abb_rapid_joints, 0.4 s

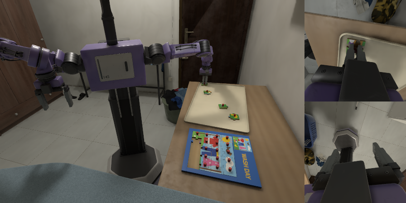R joints 155 63 42 127 86 104 -161, 381 -248 295, 0 0 -100, 0 -100 0, 94. L joints 147 86 -116 70 96 -73 18, -201 696 27, 0 0 -100, 48 88 0, 11. Torso joints 751. Base. Camera 1068 89 649, -86 9 -50, 15 99 -7
T_ROB_R: MoveAbsJ [155.3,62.7,41.8,127.3,85.6,103.7,-160.8], vmax, fine, tool0;
T_ROB_R: g_MoveTo 94.0;
T_ROB_L: MoveAbsJ [146.7,86.5,-115.5,70.0,95.7,-73.2,17.9], vmax, fine, tool0;
T_ROB_L: g_MoveTo 10.7;
Set_torso [750.5];
Set_base [0.0,0.0,0.0];

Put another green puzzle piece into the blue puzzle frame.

T_ROB_R: MoveAbsJ [155.3,62.7,41.8,127.2,85.6,103.7,-160.9], vmax, fine, tool0;
T_ROB_L: MoveAbsJ [145.4,74.2,-111.5,83.1,90.5,-70.7,3.4], vmax, fine, tool0;
T_ROB_L: g_MoveTo 0.0;
Set_base [0.1,0.0,0.0];
